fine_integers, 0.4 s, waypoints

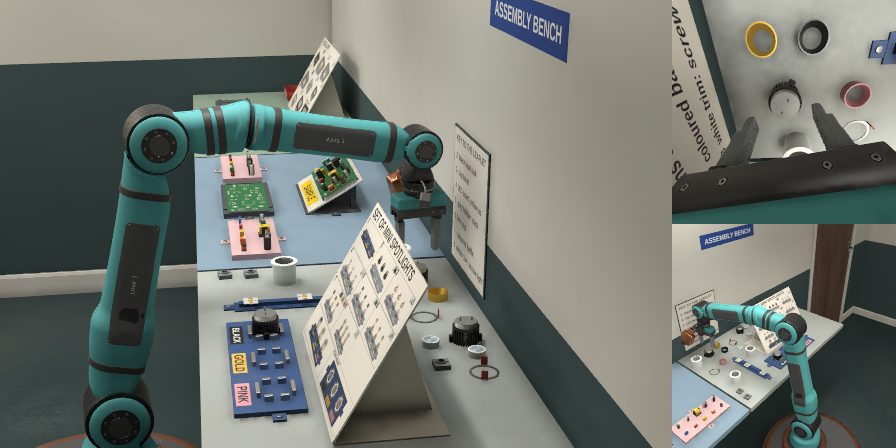R 727 36 90, 0 0 -100, -99 -11 0, 68. Base. Camera 118 -1952 858, 20 92 -33, 98 -21 -1
72652,3608,9023,-23329,20994,-32,6790,0,0,0

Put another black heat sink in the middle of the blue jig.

72449,3593,3199,-23331,20995,-31,6790,7,17,0
